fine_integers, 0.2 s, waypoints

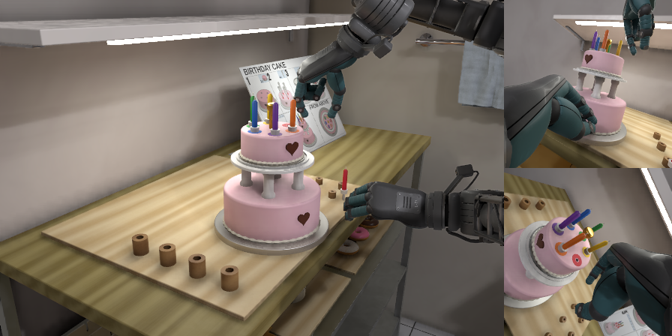R 495 -78 1094, -7 -32 -95, 99 -15 -2, 22, tips 15 21 124, 15 72 125, 7 44 74, -10 40 66. L 427 3 935, 50 -71 -50, -85 -30 -43, 0, tips 14 -42 124, 21 -52 125, 4 -51 125, -13 -51 122. Base. Camera 596 780 1288, 3 -94 -34, -100 -3 0
49546,-7762,109407,22037,19084,-3886,2175,1486,2123,12445,1486,7242,12541,667,4354,7419,-983,4021,6565,42677,300,93467,18844,-17157,14420,0,1417,-4213,12382,2143,-5150,12547,407,-5103,12505,-1295,-5130,12173,0,0,0

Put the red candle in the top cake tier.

44725,-12481,101386,23447,17338,-4078,2169,1463,2140,12447,1471,7238,12501,661,4375,7367,-988,4088,6493,42717,294,93490,18815,-17273,14345,0,1509,-4537,12284,2162,-4917,12482,413,-5052,12483,-1296,-5126,12174,11,-3,-2
